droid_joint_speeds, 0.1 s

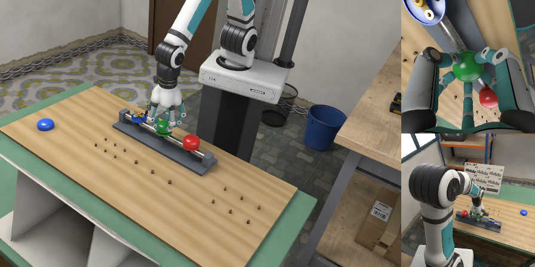R joints 17 14 127 0 39 -98, 453 -118 103, 0 0 -100, 15 99 0, 48, tips 0 -31 146, 30 -10 146, 19 26 146, -19 26 147, -31 -10 146. Torso joints 602. Base. Camera 1397 268 812, -78 -21 -58, -34 93 12

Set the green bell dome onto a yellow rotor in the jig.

[0.00, -0.01, 0.00, -0.01, 0.02, 2.00, 0.79, 0.000, 0.000, 0.000, 0.000, 0.000, 0.000, 0.000, 0.000, 0.000, 0.000, 0.000, 0.000, 0.000, 0.000, 0.000, 0.000, 0.000, 0.000, 0.00]
